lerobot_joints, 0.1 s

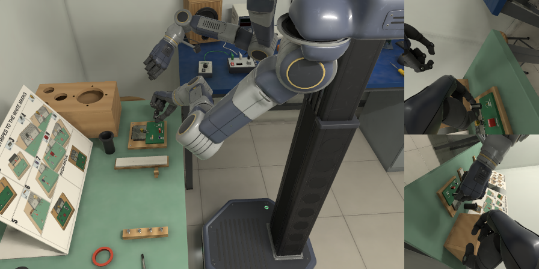R joints -73 -26 97 93 76 -74 -127, 440 -330 147, 68 -5 -73, 7 100 0, 9, tips 18 30 107, 18 64 108, 7 43 74, -10 40 66, -22 39 60. L joints -17 41 -89 65 -13 -56 35, 415 -189 57, 58 21 -78, -37 93 -3, 1, tips 15 -35 124, 16 -57 125, 6 -45 63, -10 -42 56, -22 -42 51. Torso joints 710. Base. Camera 309 741 855, -5 -72 -69, -100 6 1
{"right_j1.pos": -72.9, "right_j2.pos": -26.3, "right_j3.pos": 97.1, "right_j4.pos": 93.3, "right_j5.pos": 76.4, "right_j6.pos": -74.3, "right_j7.pos": -127.4, "right_grip.pos": 9, "right_thumb_x.pos": 17.5, "right_thumb_y.pos": 30.1, "right_thumb_z.pos": 106.7, "right_index_x.pos": 17.7, "right_index_y.pos": 64.3, "right_index_z.pos": 108.2, "right_middle_x.pos": 6.7, "right_middle_y.pos": 43.3, "right_middle_z.pos": 73.6, "right_ring_x.pos": -10.1, "right_ring_y.pos": 40.3, "right_ring_z.pos": 65.8, "right_little_x.pos": -21.6, "right_little_y.pos": 39.1, "right_little_z.pos": 59.5, "left_j1.pos": -17.4, "left_j2.pos": 41.1, "left_j3.pos": -88.8, "left_j4.pos": 65.1, "left_j5.pos": -12.6, "left_j6.pos": -55.5, "left_j7.pos": 35.0, "left_grip.pos": 1, "left_thumb_x.pos": 15.4, "left_thumb_y.pos": -35.1, "left_thumb_z.pos": 123.7, "left_index_x.pos": 16.2, "left_index_y.pos": -57.2, "left_index_z.pos": 125.1, "left_middle_x.pos": 6.0, "left_middle_y.pos": -44.6, "left_middle_z.pos": 63.3, "left_ring_x.pos": -10.1, "left_ring_y.pos": -42.0, "left_ring_z.pos": 56.0, "left_little_x.pos": -22.0, "left_little_y.pos": -42.1, "left_little_z.pos": 50.6, "t1.pos": 710.0, "forward.pos": 0.0, "left.pos": 0.0, "turn_left.pos": 0.0}

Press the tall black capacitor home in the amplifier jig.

{"right_j1.pos": -72.9, "right_j2.pos": -26.3, "right_j3.pos": 97.0, "right_j4.pos": 93.3, "right_j5.pos": 76.4, "right_j6.pos": -74.3, "right_j7.pos": -127.5, "right_grip.pos": 9, "right_thumb_x.pos": 17.6, "right_thumb_y.pos": 30.1, "right_thumb_z.pos": 106.7, "right_index_x.pos": 17.7, "right_index_y.pos": 64.1, "right_index_z.pos": 108.2, "right_middle_x.pos": 6.7, "right_middle_y.pos": 43.7, "right_middle_z.pos": 73.2, "right_ring_x.pos": -10.1, "right_ring_y.pos": 40.2, "right_ring_z.pos": 65.2, "right_little_x.pos": -21.4, "right_little_y.pos": 39.0, "right_little_z.pos": 59.6, "left_j1.pos": -18.5, "left_j2.pos": 40.5, "left_j3.pos": -88.5, "left_j4.pos": 63.2, "left_j5.pos": -13.6, "left_j6.pos": -54.3, "left_j7.pos": 36.4, "left_grip.pos": 0, "left_thumb_x.pos": 17.2, "left_thumb_y.pos": -50.5, "left_thumb_z.pos": 118.1, "left_index_x.pos": 18.9, "left_index_y.pos": -42.5, "left_index_z.pos": 119.4, "left_middle_x.pos": 6.0, "left_middle_y.pos": -44.6, "left_middle_z.pos": 63.2, "left_ring_x.pos": -10.5, "left_ring_y.pos": -41.5, "left_ring_z.pos": 56.7, "left_little_x.pos": -21.6, "left_little_y.pos": -42.1, "left_little_z.pos": 50.4, "t1.pos": 710.1, "forward.pos": 0.0, "left.pos": 0.0, "turn_left.pos": 0.0}
